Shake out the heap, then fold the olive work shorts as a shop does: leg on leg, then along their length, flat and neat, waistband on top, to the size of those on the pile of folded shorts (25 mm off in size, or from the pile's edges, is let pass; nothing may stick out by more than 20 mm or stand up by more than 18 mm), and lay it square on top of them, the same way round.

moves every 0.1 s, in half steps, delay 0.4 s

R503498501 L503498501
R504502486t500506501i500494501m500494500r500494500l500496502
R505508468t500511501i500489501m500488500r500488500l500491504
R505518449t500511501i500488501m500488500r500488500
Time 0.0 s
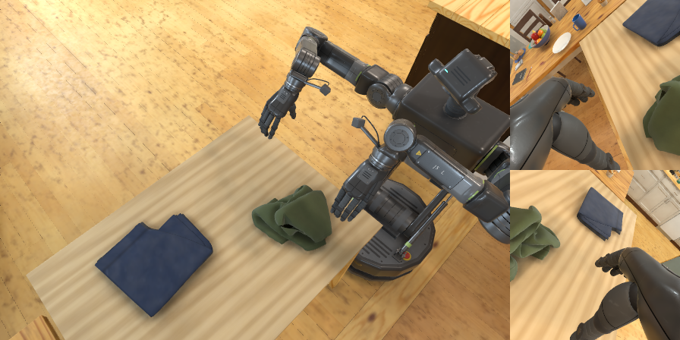C557 R517740446500600500428500431096t515488623i521606624m504606625r487607622l472604602e548725532 L559719367500600500572500569096t515512623i521394624m504394625r487393622l472396602e640690338

R506528434t500512500i500488500m500488500r500488500
R504536426t500512500i500489500m500488500r500488500l501495503 L503498498
R502540427t500512500i500489500m500488500r500488500l501491503
R500542431t500506500i500498500m500499500r500494500l501490503
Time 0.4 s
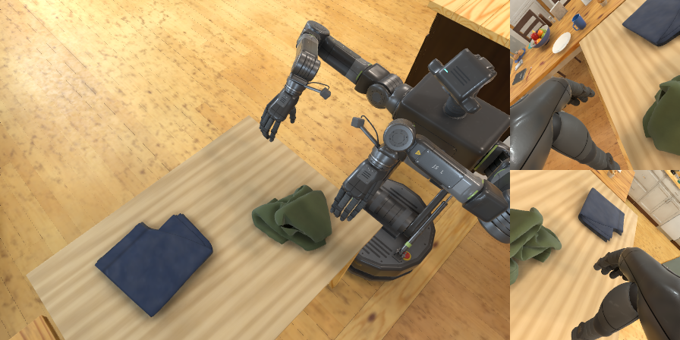C557 R517742440500600500428501431083t515498624i521595626m504596625r487596622l472597606e550714532 L559719367500600500572500569096t515512623i521394624m504394625r487393622l472396602e640690339

R500546436t501520498i500491499m500496499r500495500l500490501
R499548441t500503500i500496500m500496500l500495500
R499550445t500510499i500493500m500494500l500497500
R496554449t499494500i500501500
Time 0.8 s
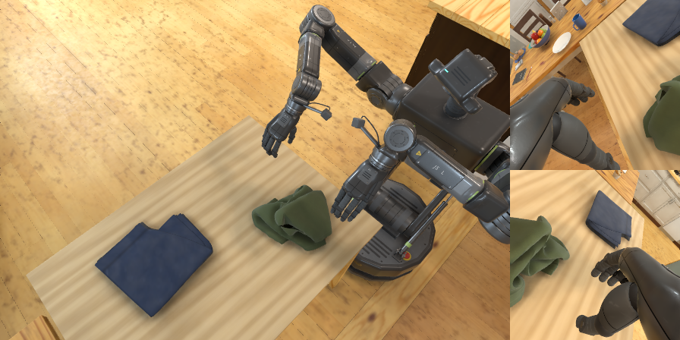C557 R517750426501600501428501431058t515511624i521583626m504583625r488583622l473588609e548696521 L559719366500600500572500569096t515512623i521394624m504394625r487393622l472396602e640690339

R494558453t500496500m500499500
R491562457
R490566462
R492560470
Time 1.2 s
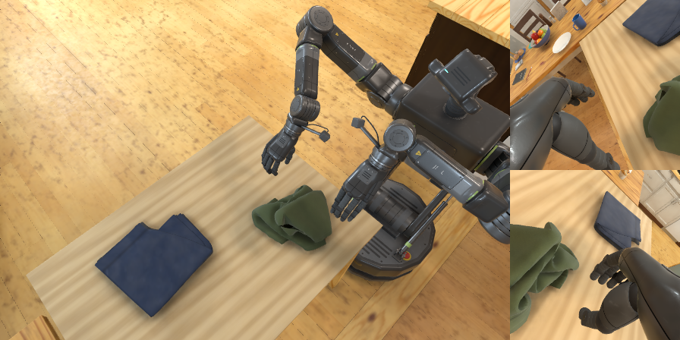C557 R516761415501600501428501431043t515520624i521577625m504579625r488580622l473582609e543690507 L559719367500600500572500569096t515512623i521394624m504394625r487393622l472396602e640690339

R494546478
R498526488
hold
hold
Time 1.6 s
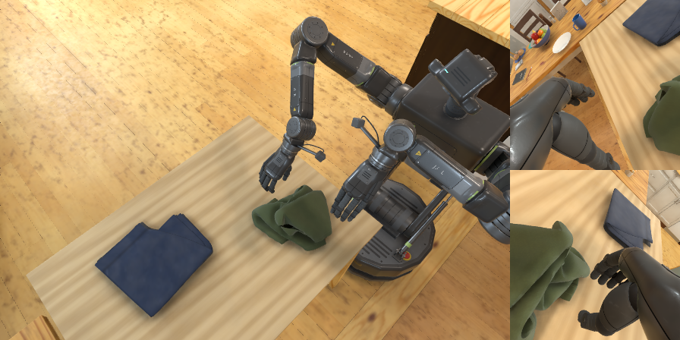C557 R514775407501600501428501431049t515515624i521579625m504579625r488580622l473582609e538691494 L559719366500600500572500569096t515512623i521394624m504394625r487393622l472396602e640690339

hold
hold
hold
R504496500
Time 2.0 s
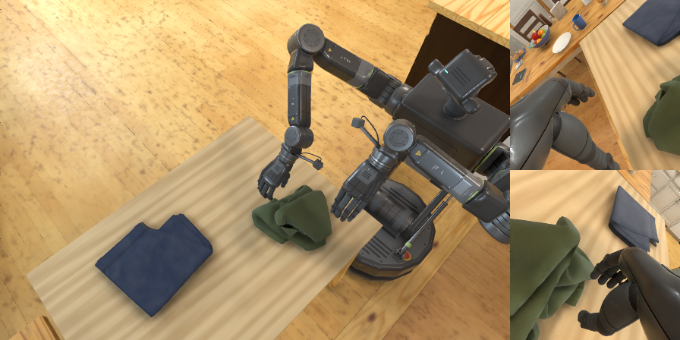C557 R514778405500600500428500431049t515515624i521579625m504579625r488580622l473582609e536692492 L559719367500600500572500569096t515512623i521394624m504394625r487393622l472396602e640690339

hold
hold
R502496499
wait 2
R502502503
R501508506
R499514507
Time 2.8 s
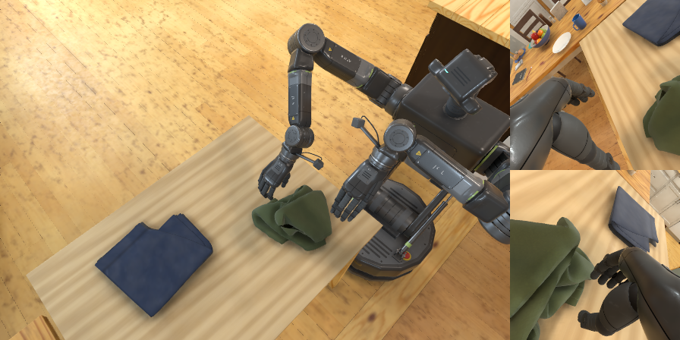C557 R514778405500600500428500431049t515515624i521579625m504579625r488580622l473582609e536692492 L559719367500600500572500569096t515512623i521394624m504394625r487393622l472396602e640690339

R499518507
R500522509
R502524508
R503522505
R502522503
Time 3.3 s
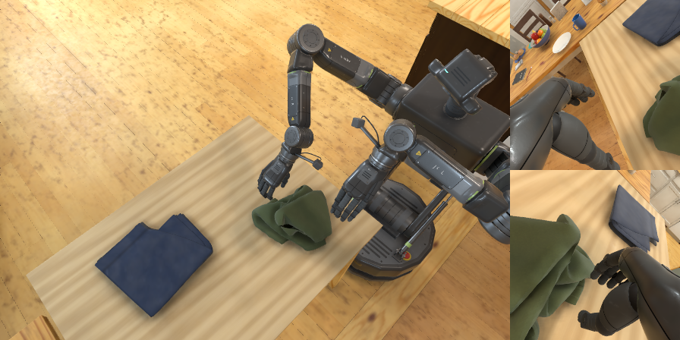C557 R513781406500600500428500431049t515515624i521579625m504579625r488580622l473582609e536694492 L559719367500600500572500569096t515512623i521394624m504394625r487393622l472396602e640690339

R503520501
R503522501
R505520497
R509522495
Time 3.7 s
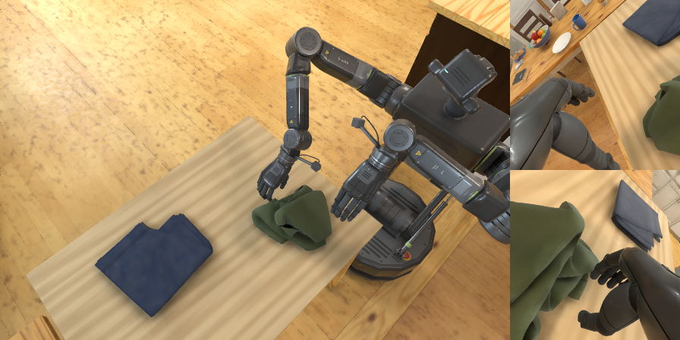C557 R513786407500600500428500431049t515515624i521579625m504579625r488580622l473582609e534697492 L559719367500600500572500569096t515512623i521394624m504394625r487393622l472396602e640690339

R512518489
R515512487
R516508484
R515508487
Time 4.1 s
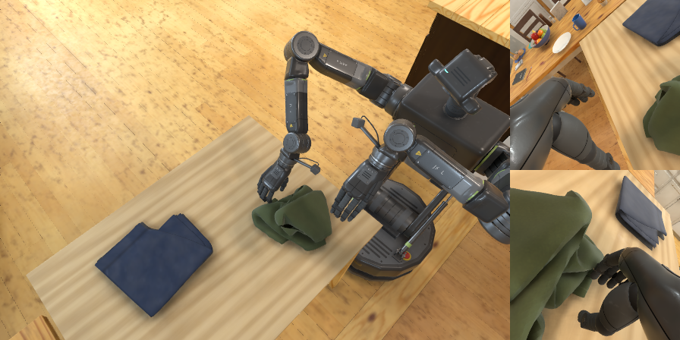C557 R513790407500600500428500431049t515515624i521579625m504579625r488580622l473582609e533700491 L559719367500600500572500569096t515512623i521394624m504394625r487393622l472396602e640690339

R513510490
R509510495
R503506498
hold
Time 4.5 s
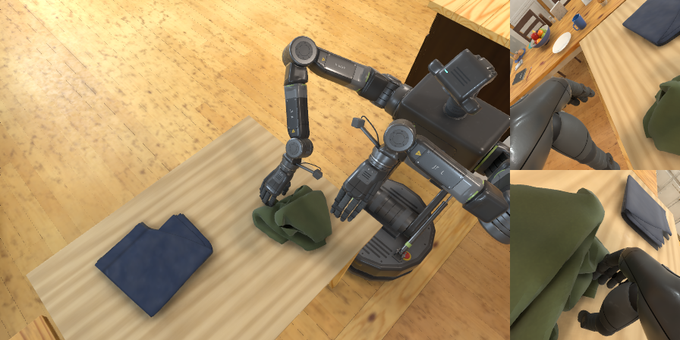C557 R516793404500600500427500431049t515515624i521579625m504579625r488580622l473582609e531701487 L559719367500600500572500569096t515512623i521394624m504394625r487393622l472396602e640690339

hold
R503500501
Ri500500501m500501501
hold
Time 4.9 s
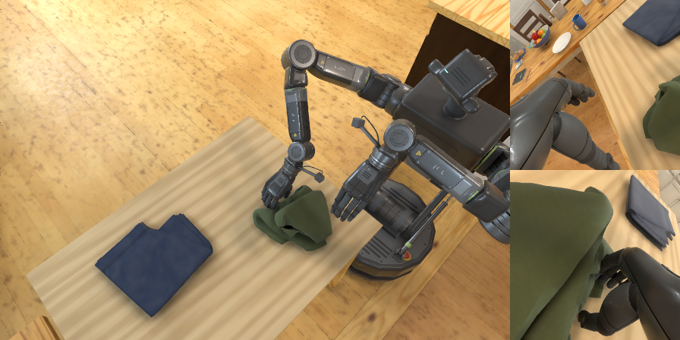C557 R517795403500600500427500431049t515515624i521579625m504579625r488580622l473582609e531702486 L559719367500600500572500569096t515512623i521394624m504394625r487393622l472396602e640690339

R503500501
R502502499i501500500m500501500
hold
R502502499
R503502501
hold
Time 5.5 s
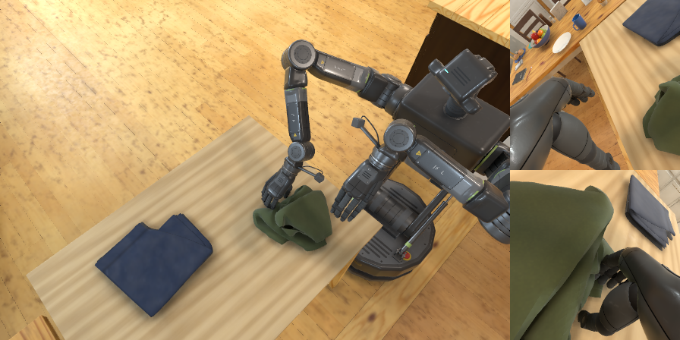C557 R517796403500600500427500431049t515515624i521579626m504579625r488580622l473582609e531702486 L559719367500600500572500569096t515512623i521394624m504394625r487393622l472396602e640690339

Ri500501499
hold
Rt500502501i500498500m500499501r500498500l500499500
Rt500505500i500496500m500496500r500495500l500496500
Rt500505500i500496500m500495500r500495500
Rt500505500i500495500m500495500r500495500l500496500
Rt500504500i500496500m500495500r500495500l500496500
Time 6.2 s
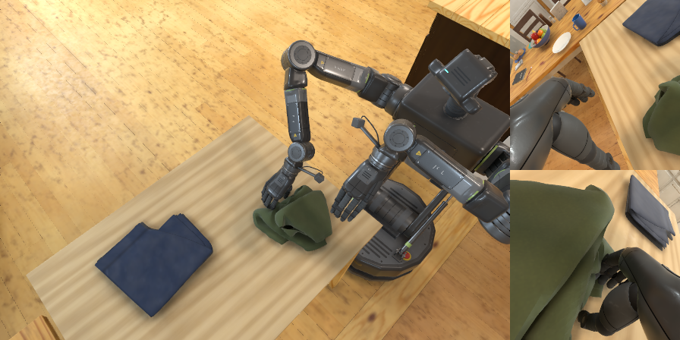C557 R517796403500600500427500431049t515515624i521579625m504579625r488580622l473582609e531703486 L559719367500600500572500569096t515512623i521394624m504394625r487393622l472396602e640690339

Ri500496500m500495500r500495500l500496500
Rt500504500i500496500m500495500r500495500l500496500
Rt500504500i500496500m500495500r500495500l500496500
Rt500504500i500496500m500496500r500495500l500496500
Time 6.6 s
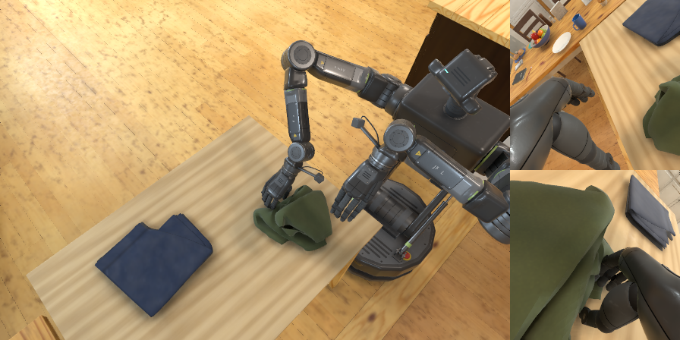C557 R517796403500600500427500431038t515521624i521574625m504574625r488573622l473576609e531703486 L559719367500600500572500569096t515512623i521394624m504394625r487393622l472396602e640690339

Rt500504500i500496500m500496500r500495500l500496500
Rt500504500i500496500m500496500r500495500l500495500
Rt499504500i500495500m500496500r500495500l500495500
Rt499504500i500495500m500496500r500495500l500495500
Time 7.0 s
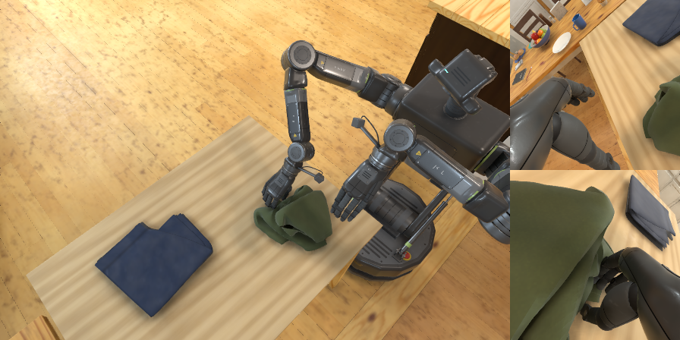C557 R517796403500600500427500431029t515525624i521570625m504568625r488567622l473571609e531703486 L559719367500600500572500569096t515512623i521394624m504394625r487393622l472396602e640690339

Rt500504500i500495500m500496500r500495500l500494500
Rt500505500i500495500m500496500r500495500l500494500
Rt500505500i500494500m500496500r500494500l500494500
Rt500505500i500494500m500496500r500494500l500494500
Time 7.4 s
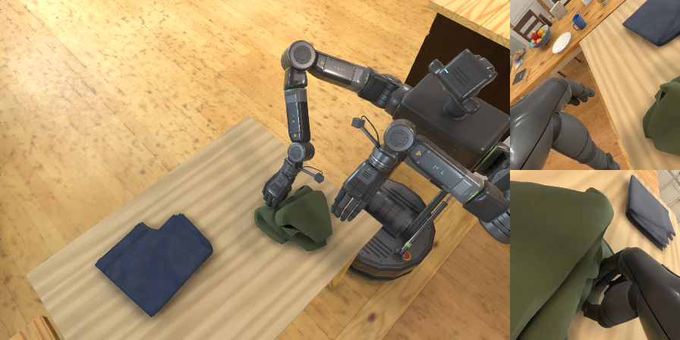C557 R517796403500600500427500431019t515530625i521565626m504563625r488560622l472565609e531703486 L559719367500600500572500569096t515512623i521394624m504394625r487393622l472396602e640690339

Rt500505500i500493500m500496501r500494500l500494500
Rt500506499i500493499m500495500r500494500l500494500
Rt500506499i500492499m500495500r500495500l500494500
Rt500505500i500492499m500494500l501495500
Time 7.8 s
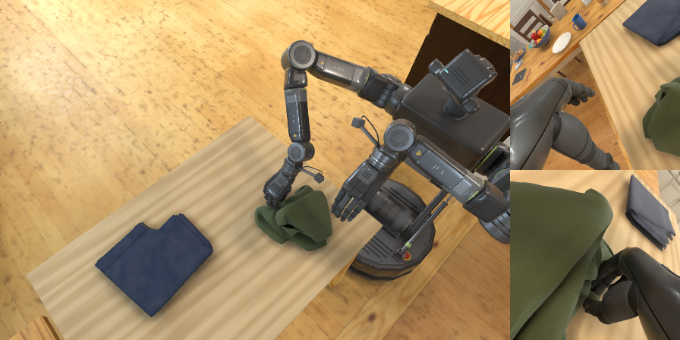C557 R517796403500600500427500431011t515535625i521561626m504559625r488554622l472558610e531703486 L559719367500600500572500569096t515512623i521394624m504394625r487393622l472396602e640690339

Rt500504500m500495500
Rt500506500i500493499m500494500
Rt500504499i500497499m500494499
Rt501518493i499489496m501495497
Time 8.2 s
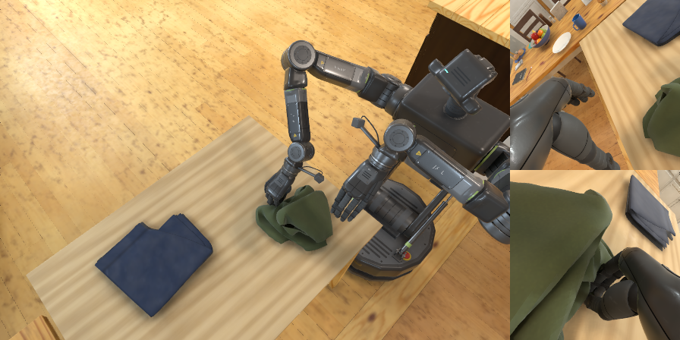C557 R517796403500600500427500431000t515538625i521554626m504554626r488547622l472550610e531703486 L559719367500600500572500569096t515512623i521394624m504394625r487393622l472396602e640690339

Rt503535483i498481491m501491494
Rt506549471i497474486m501487492
Rm501488493
Rt506546472
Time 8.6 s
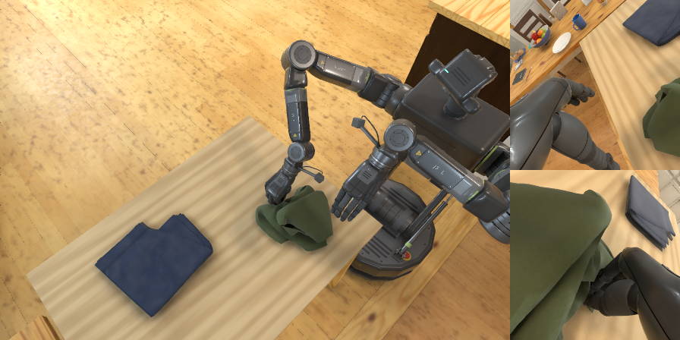C557 R517796403500600500428500431000t515537626i521551626m504550626r488547622l473549610e531703486 L559719367500600500572500569096t515512623i521394624m504394625r487393622l472396602e640690339

hold
hold
Rm502489494
hold
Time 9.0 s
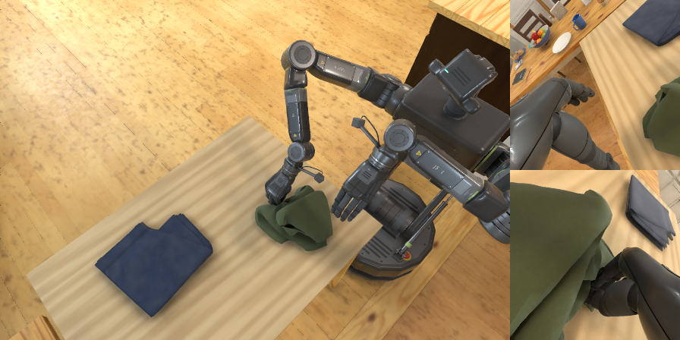C557 R517796403500600500428500431000t515541625i521553626m503550625r488547622l473549610e531703486 L559719367500600500572500569096t515512623i521394624m504394625r487393622l472396602e640690339

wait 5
R499502507
R498502513
R496502521
R493502525
R492502526
R492502526
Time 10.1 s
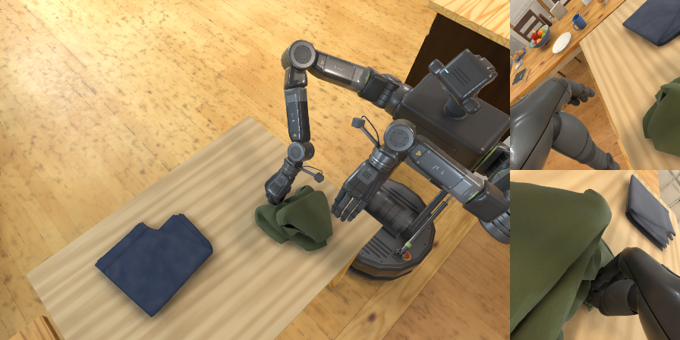C557 R516796404500600500428500431000t515542625i521553626m503549625r488547622l473549610e531703487 L559719366500600500572500569096t515512623i521394624m504394625r487393622l472396602e640690339

R491502528
R492502526
R492502523
R496502516
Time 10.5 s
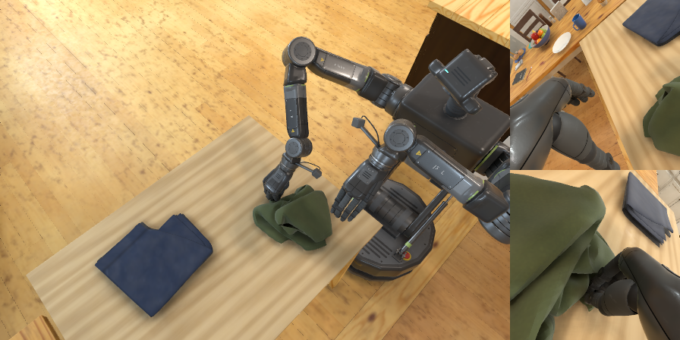C557 R515796409500600499428500431000t515542625i522553626m503549625r488547622l473549610e532703492 L559719367500600500572500569096t515512623i521394624m504394625r487393622l472396602e640690339

hold
R500502504
hold
hold
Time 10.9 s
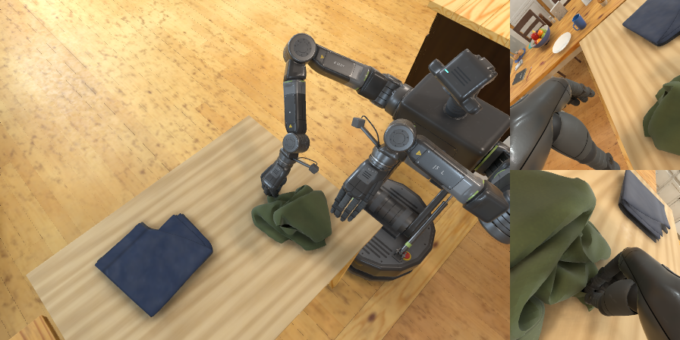C557 R513796413500600500428500431000t515542625i522553626m503549625r488547622l473549610e532704496 L559719367500600500572500569096t515512623i521394624m504394625r487393622l472396602e640690339

R500496504t506542474i497474487m502491494r500501500l499501500
R499490503t503524488i498489495m501502499r499509501l499506501
R501482502t500492498i500513500m500516500r499521502l497520502
R502476499t498473500i500524499m499528501r499529500l499527500
R501474497t499468500i500525498m499526501r501520499
R501472497t499476501m499517500l502511499
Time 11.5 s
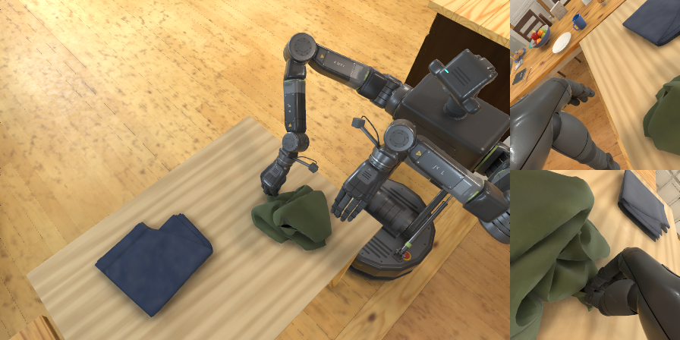C557 R513795413500600500428500431000t516542625i522553626m506550625r488548622l472550610e533703497 L559719367500600500572500569096t515512623i521394624m504394625r487393622l472396602e640690339

R498474497t500492500i500506500m499505500r501506499l502507499
R497474495
R497480495
R498484497i500499500
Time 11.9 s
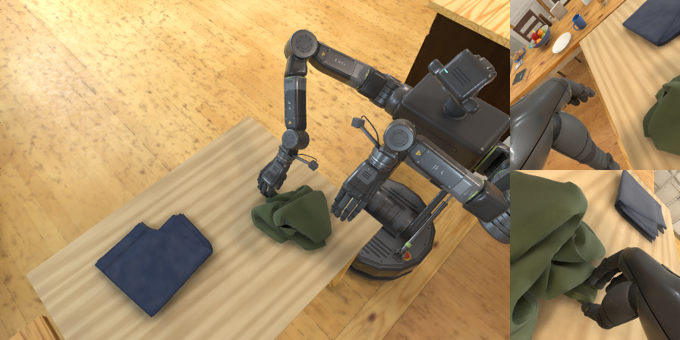C557 R512791413500600500428500431045t515517624i521577625m505577625r487575622l471576610e534701497 L559719367500600500572500569096t515512623i521394624m504394625r487393622l472396602e640690339

hold
hold
hold
hold
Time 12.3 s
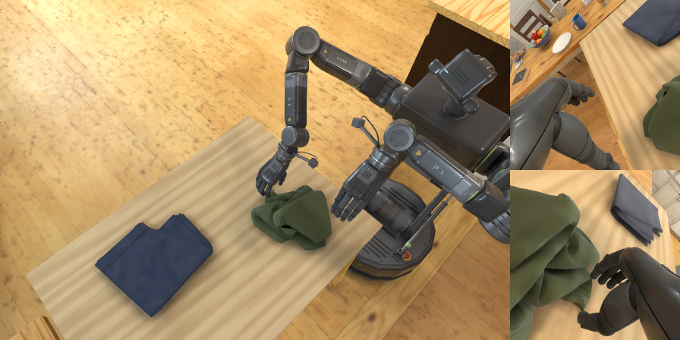C557 R512787412500600500427500431051t515514624i521580626m504580626r488580622l473581610e535698497 L559719367500600500572500569096t515512623i521394624m504394625r487393622l472396602e640690339

R502504503498504504500
R502510508495510507500
R501518511493516511500
R504518507491520512500
R506520499493516508500
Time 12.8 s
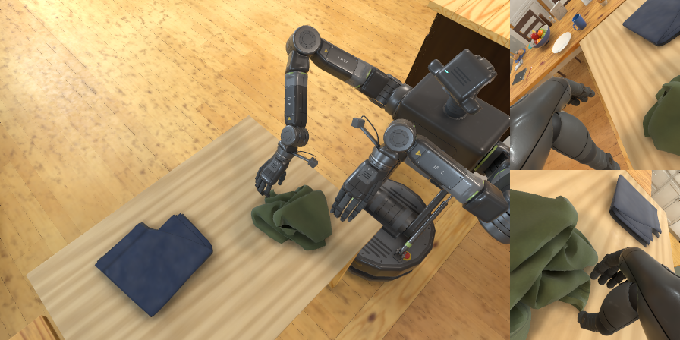C557 R511787412500600500427500431051t515514624i521579626m504579626r488580622l473581609e535699498 L559719367500600500572500569096t515512623i521394624m504394625r487393622l472396602e640690339

R509518492496508505500
R513514486
R516510484
R513510486
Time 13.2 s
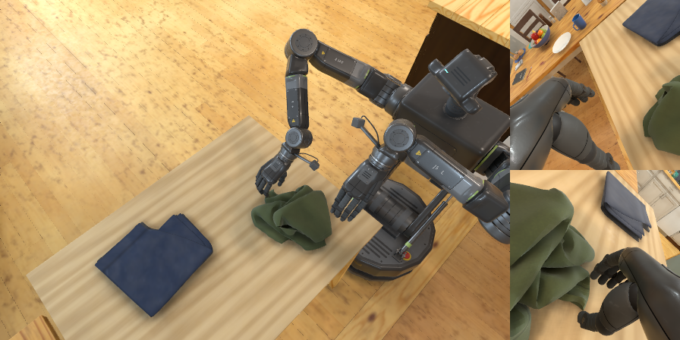C557 R511791414493600495420491440051t515514624i521579626m504579626r488580622l473581609e533705499 L559719367500600500572500569096t515512623i521394624m504394625r487393622l472396602e640690339

R509512492
R505514497
R503512498
R503510501
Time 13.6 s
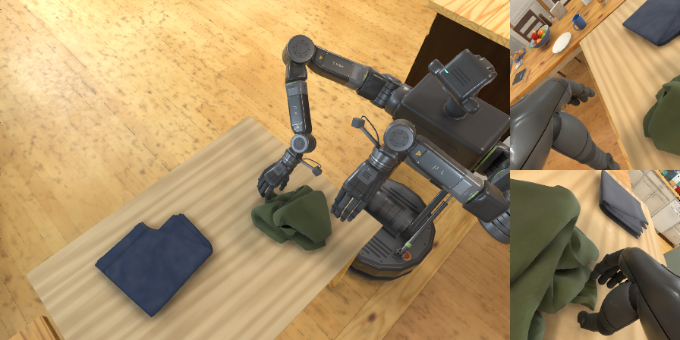C557 R513794411491599494419490442051t515514624i521579626m504579626r488580622l473581609e531706495 L559719367500600500572500569096t515512623i521394624m504394625r487393622l472396602e640690339

hold
hold
hold
Ri500501500
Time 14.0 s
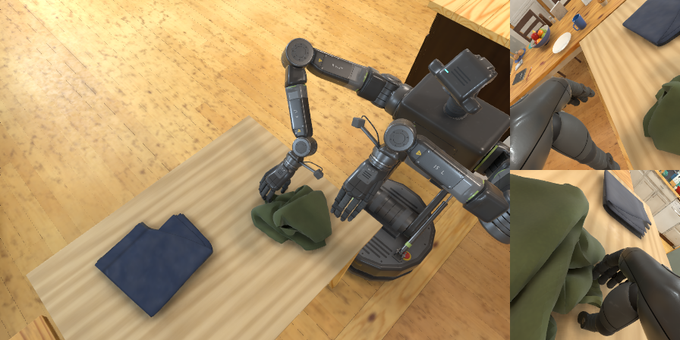C557 R514796410491599494419489442051t514514624i521579626m504579626r488580622l473581609e531707493 L559719367500600500572500569096t515512623i521394624m504394625r487393622l472396602e640690339

R501508502500500500500t501505500i500495500m500495500r500495500l500496500
R501508502502500496500
R501508502504502495500i500495500m500495500r500495500
R500506500504502495500t501505500i500495500m500494500r500495500l500496500
